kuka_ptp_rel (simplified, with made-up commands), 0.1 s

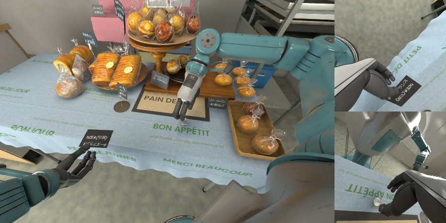R joints 112 74 -91 113 127 -77 -73, 440 -271 74, -2 2 -100, -31 95 2, 47, tips 15 15 124, 21 78 126, 4 78 125. L joints 105 47 -108 130 40 -50 -124, 538 75 3, 68 -69 -27, 19 -19 96, 17, tips 15 -31 125, 21 -63 126, 4 -63 126. Torso joints 93. Camera 238 -45 417, 53 -38 -76, -58 -82 0

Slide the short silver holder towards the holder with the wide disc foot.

R: PTP_REL {A1 -1.24, A2 0.19, A3 -0.43, A4 0.23, A5 -0.78, A6 1.14, A7 -0.76}
R: GRIP(42.5)
R: SET_thumb({thumb_x 0.0, thumb_y 2.1, thumb_z 0.0})
R: SET_index({index_x 0.0, index_y -2.8, index_z 0.0})
L: GRIP(17.2)
